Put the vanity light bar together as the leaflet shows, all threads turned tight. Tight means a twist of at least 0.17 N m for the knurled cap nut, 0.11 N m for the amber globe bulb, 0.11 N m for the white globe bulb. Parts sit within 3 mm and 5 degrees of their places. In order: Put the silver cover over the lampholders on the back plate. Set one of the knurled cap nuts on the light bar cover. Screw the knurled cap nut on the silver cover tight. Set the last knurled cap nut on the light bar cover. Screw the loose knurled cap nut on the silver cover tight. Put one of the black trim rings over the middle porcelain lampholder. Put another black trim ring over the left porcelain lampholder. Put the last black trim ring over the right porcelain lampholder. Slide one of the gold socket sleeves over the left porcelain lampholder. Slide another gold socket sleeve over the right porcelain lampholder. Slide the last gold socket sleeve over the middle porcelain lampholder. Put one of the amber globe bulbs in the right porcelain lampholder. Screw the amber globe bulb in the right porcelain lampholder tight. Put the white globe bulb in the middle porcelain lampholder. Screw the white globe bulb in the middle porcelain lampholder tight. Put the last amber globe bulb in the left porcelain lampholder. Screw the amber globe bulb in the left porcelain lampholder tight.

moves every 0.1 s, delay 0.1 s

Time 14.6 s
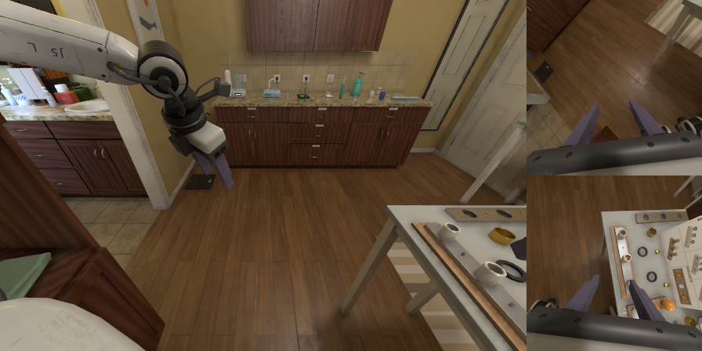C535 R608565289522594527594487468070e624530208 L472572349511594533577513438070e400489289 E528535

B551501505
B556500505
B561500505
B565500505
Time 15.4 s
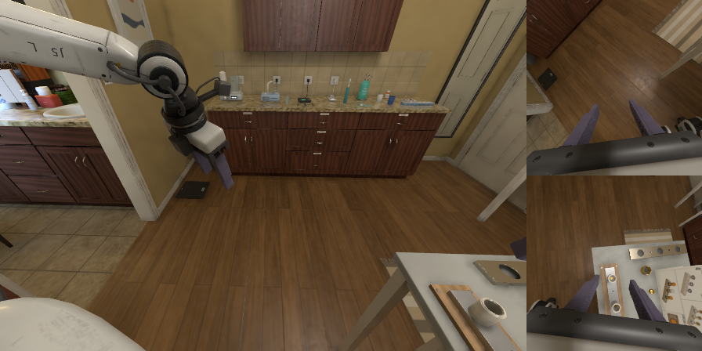C535 R608565289522594526594487468070e623530206 L471572349511594533577513438070e400489288 E528535

B564500505
B561500505
B556500505
B550500504
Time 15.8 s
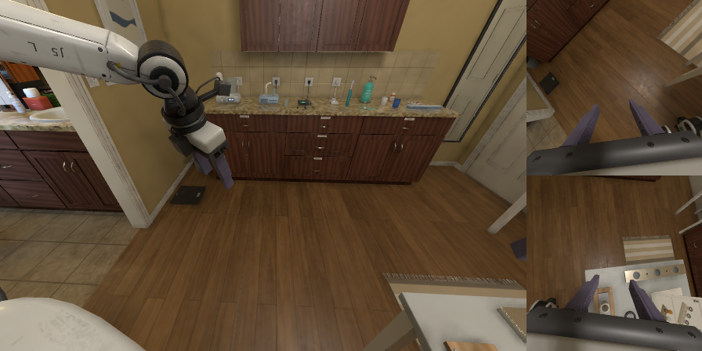C535 R607565289522594526594487468070e623530206 L471572349510594533577513438070e400489288 E528535

B543500504
B535501503
B527500502
B519500502
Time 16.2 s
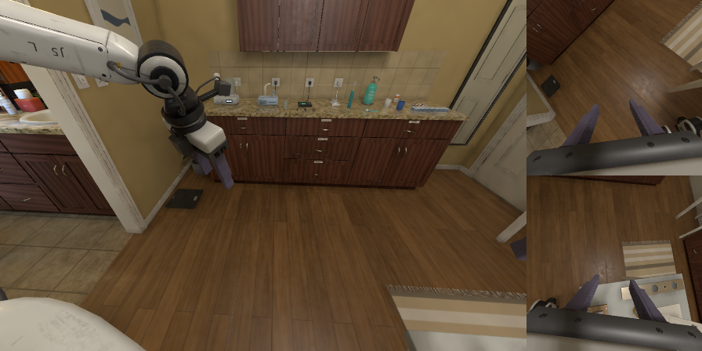C535 R607565289522594526594487468070e624530208 L471572349510594533577513438070e400489289 E528535

B510500501
B503500498
B500500492
B500500484
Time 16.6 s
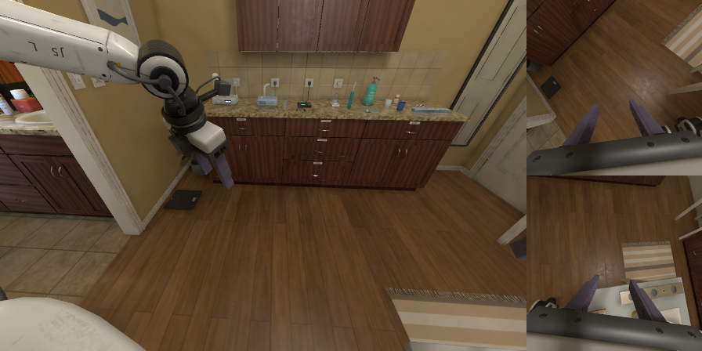C535 R608565289522594526594487468070e625530209 L471572349510594533577513438070e401489291 E528535

B500500475
L501500501 B501500467
R501500499 L501500500 B502500459
L501500500 B502500451
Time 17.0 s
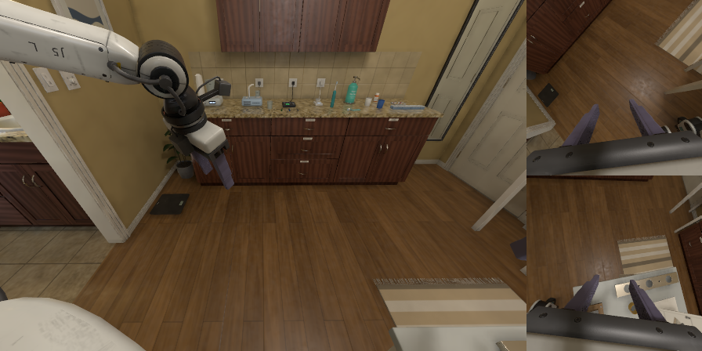C535 R608565289522594526594487468070e625530212 L472572349511594533577513438070e400489290 E528535

B502500445
R500500499 B502500439
B502500433
L501500500 B502500429
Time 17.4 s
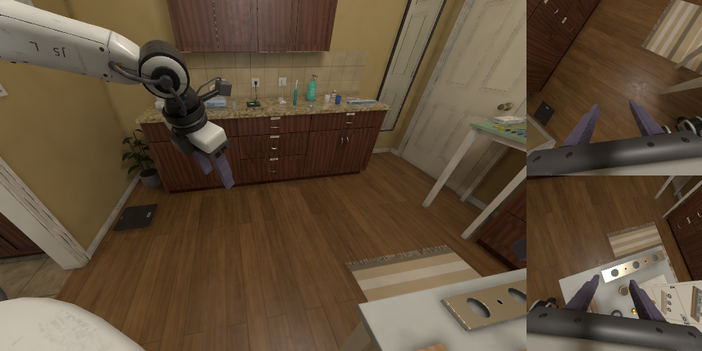C535 R608565289522594526594487468070e625530213 L472572349510594533577513438070e400489289 E528535

B502500426
B502500422
R500500499 B502500420
B503500419
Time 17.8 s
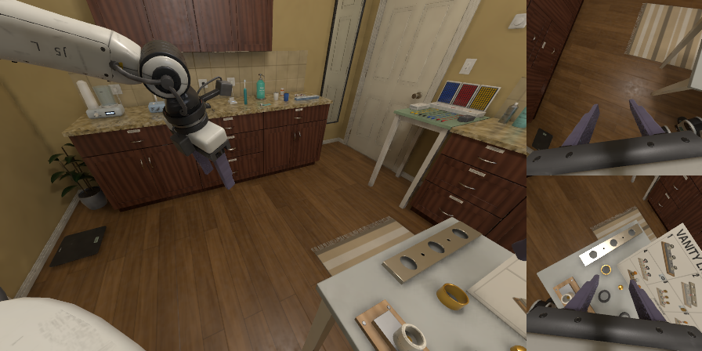C535 R608565289522594526594487468070e625530209 L472572349510594533577513438070e402489291 E528535

B503499419
B503499420
B502500422
B502500425
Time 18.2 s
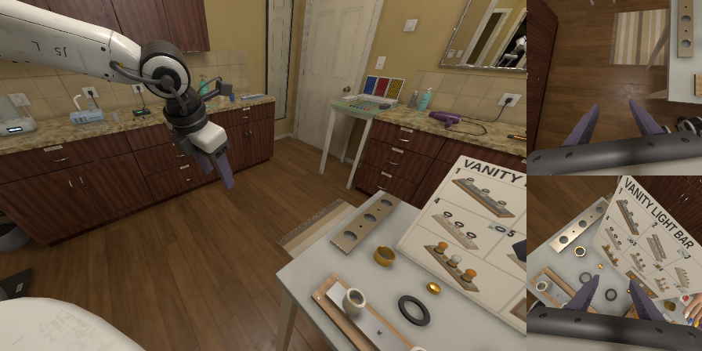C535 R608565289522594527594487468070e625530213 L472572349510594533577513438070e399489288 E528535

B502500428
B502500432
B502500438
L499500500500500500500 B502500444
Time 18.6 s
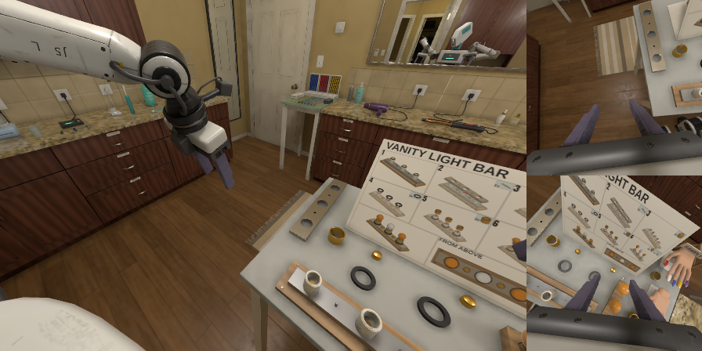C535 R608565289522594527594487468070e625530212 L472572349510594533577513438070e400489289 E528535

R499500501 B501500450
B501500457
B501500465
B501500473
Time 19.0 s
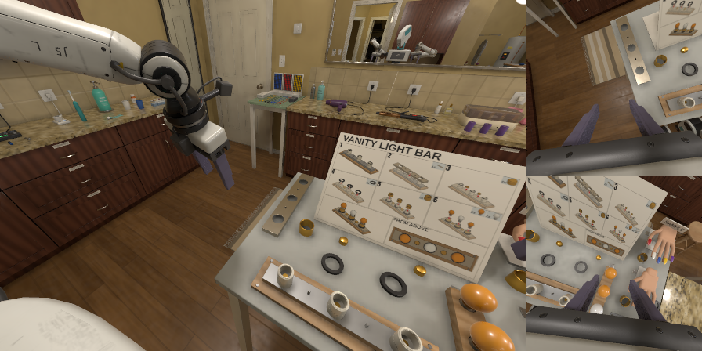C535 R608565289522594527594487468070e625530211 L472572349510594533577513438070e401489290 E528535

L499500500 B501500481
B500500489
R499500501 L499500500
hold
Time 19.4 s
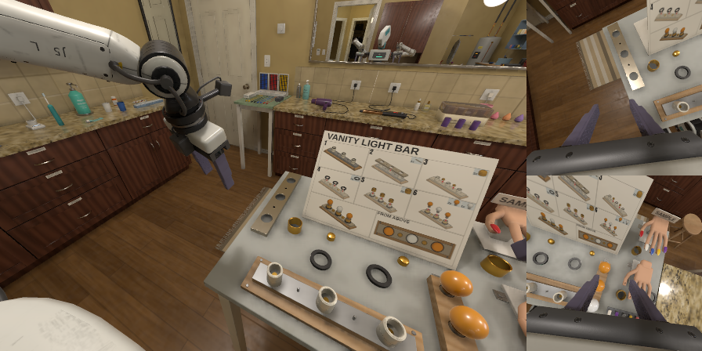C535 R608565289522594526594487468070e625530209 L472572349510594533577513438070e402489291 E528535

hold
hold
hold
E499500
E486504
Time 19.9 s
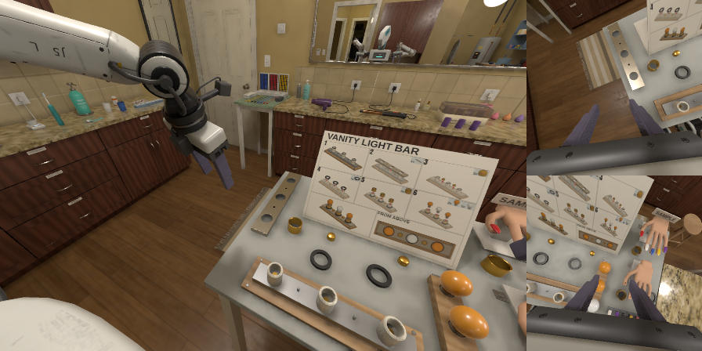C535 R607565289522594526594487468070e625530210 L471572349510594533577513438070e402489291 E528535

E459511
E426521
E395530
E372536
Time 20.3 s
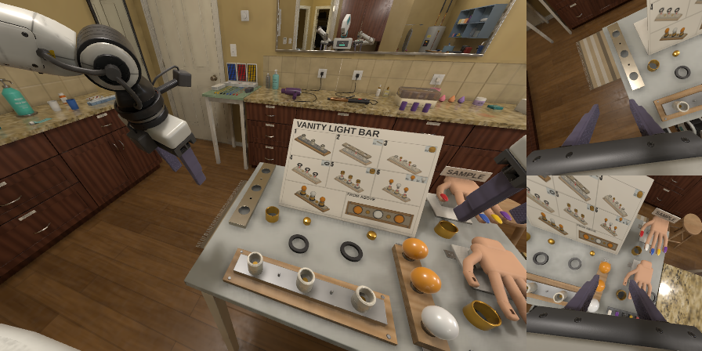C538 R593564310516594530598487488070e626529236 L448571342504594534588513454070e391488271 E517538

E361539
E364538
E380534
E408526
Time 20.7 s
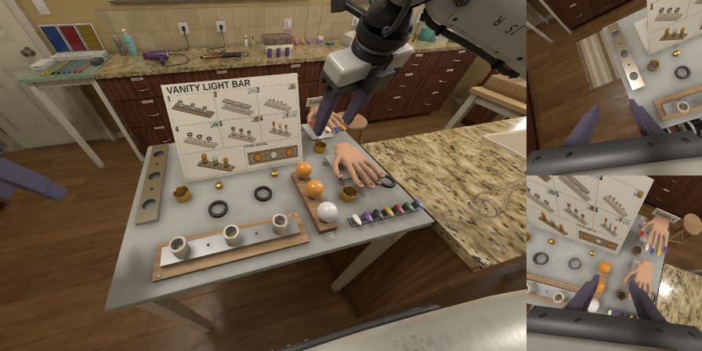C548 R532561350497594534589487545070e601525307 L393567296484594530599513511070e386485205 E483547

E443516
hold
hold
hold
